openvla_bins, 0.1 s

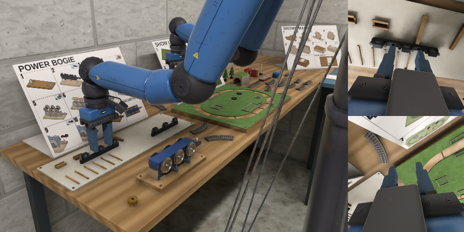R 17 -151 1289, 0 93 37, 88 -17 44, 40. L -218 83 901, 0 93 38, 61 -30 73, 43. Base. Camera 460, 0 -93 -37

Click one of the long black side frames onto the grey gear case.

128 128 128 128 128 128 108 128 130 129 128 128 128 116 128 128 128
